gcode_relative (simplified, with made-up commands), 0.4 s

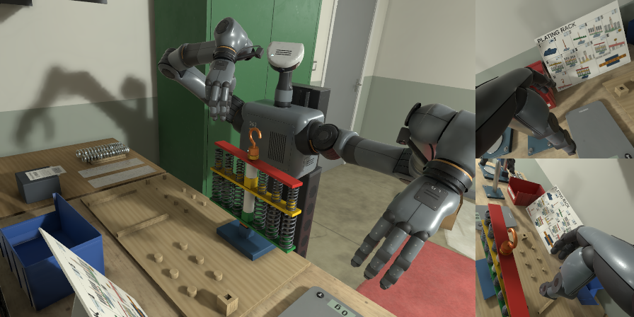R 439 59 1286, 0 0 -100, 88 47 0, 58, tips 17 9 124, 27 84 125, 6 84 125, -13 40 67. L 561 532 1174, 0 -26 -97, -100 1 0, 96, tips 17 13 122, 29 -106 123, 6 -107 125, -18 -107 121. Camera 1042 615 1486, -72 -59 -38, -65 76 6

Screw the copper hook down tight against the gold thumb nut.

T1 G91 G1 X17.2 Y-86.1 Z-10.9 A0.0 B-0.1 C-4.3 S57.7
